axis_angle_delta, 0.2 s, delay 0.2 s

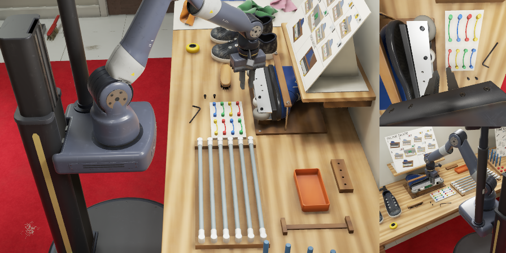R 488 213 115, -1 0 -100, -96 -27 1, 20. Base. Camera 326 -1271 1144, -2 78 -63, 100 0 -4

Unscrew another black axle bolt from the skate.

position: 4.1 -3.1 -1.2; rotation: -0.01 0.00 -1.00 28.1
base: 0.0 0.0 0.0
